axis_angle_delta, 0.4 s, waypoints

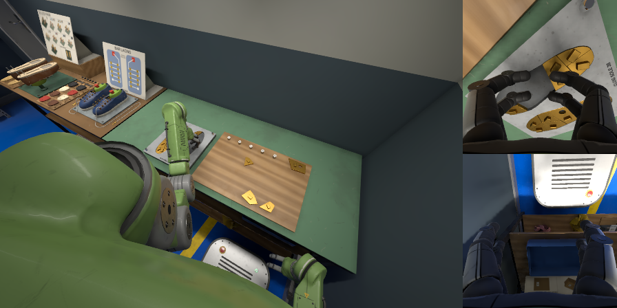R 189 -187 686, 0 0 -100, 0 100 0, 126, tips 18 -74 147, 18 74 147, -18 74 147, -18 -74 147. L 448 473 868, 5 3 -100, -77 64 -2, 27, tips 19 21 131, 18 -21 131, -18 -21 130, -18 21 131. Base. Head 27 54. Camera 96 35 1533, 52 26 -81, 46 -89 0

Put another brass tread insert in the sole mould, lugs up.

right position: 0.0 0.0 0.0; index: 0.0 0.0 0.0; middle: 0.0 0.0 0.0; ring: 0.0 0.0 0.0
left position: 4.0 -11.3 -0.1; rotation: 0.00 0.01 -1.00 29.2; gripper: 2.7; thumb: 0.0 0.0 0.0; index: 0.0 0.0 0.0; middle: 0.0 0.1 0.0; ring: 0.0 0.0 0.0
base: 0.0 0.0 0.0
